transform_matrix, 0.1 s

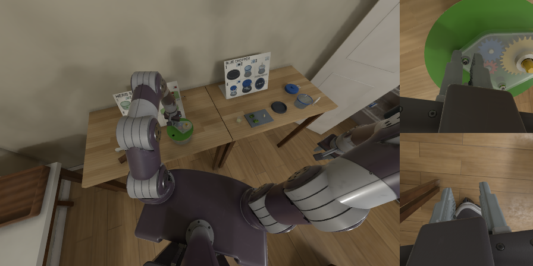R 336 -477 316, 23 -25 -94, -72 -70 1, 34. L 470 274 132, 0 0 -100, -3 -100 0, 14. Base. Camera 8 12 871, 50 10 -86, 20 -98 0
right matrix: 0.659 -0.715 0.233 0.336 -0.672 -0.699 -0.246 -0.477 0.339 0.006 -0.941 0.316; gripper: 0.034
left matrix: 0.999 -0.033 0.003 0.470 -0.033 -0.999 -0.004 0.274 0.004 0.004 -1.000 0.132; gripper: 0.014
base: 0.000 0.000 0.000

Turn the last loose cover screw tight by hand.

right matrix: 0.659 -0.715 0.232 0.337 -0.671 -0.699 -0.247 -0.477 0.339 0.007 -0.941 0.316
left matrix: 0.999 -0.033 0.002 0.470 -0.033 -0.999 -0.005 0.274 0.002 0.005 -1.000 0.131
